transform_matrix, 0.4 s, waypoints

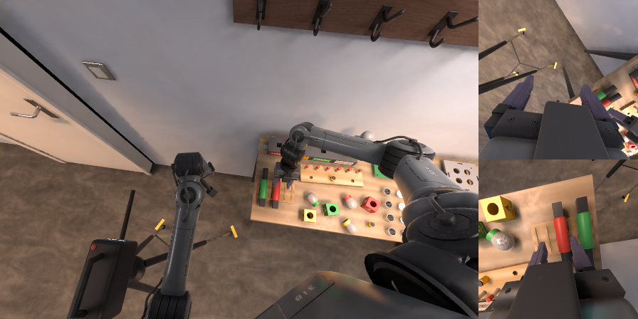R 296 -305 96, -26 22 -94, 64 76 0, 48. L 462 -12 241, 12 0 -99, 0 -100 0, 94. Base. Camera 207 -30 967, 31 -19 -93, -53 -85 0
right matrix: -0.720 0.645 -0.257 0.296 0.606 0.765 0.220 -0.305 0.339 0.003 -0.941 0.096; gripper: 0.048
left matrix: 0.993 -0.001 0.121 0.462 -0.001 -1.000 0.000 -0.012 0.121 0.000 -0.993 0.241; gripper: 0.094
base: 0.000 0.000 0.000

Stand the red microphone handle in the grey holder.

right matrix: -0.668 0.642 -0.377 0.288 0.559 0.767 0.315 -0.285 0.491 0.000 -0.871 0.087
left matrix: 0.993 -0.001 0.121 0.462 -0.001 -1.000 -0.001 -0.012 0.121 0.001 -0.993 0.241
